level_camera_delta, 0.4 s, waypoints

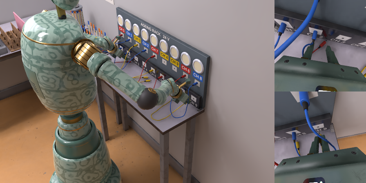R 220 1089 1336, 52 77 37, 57 1 -82, 11. L -144 1104 1854, 53 77 37, 58 0 -82, 41. Base. Camera 1149, -3 60 80, 100 5 0

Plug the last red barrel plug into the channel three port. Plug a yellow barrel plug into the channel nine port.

R504500503500500500489 L500499500501500500501 B500500500
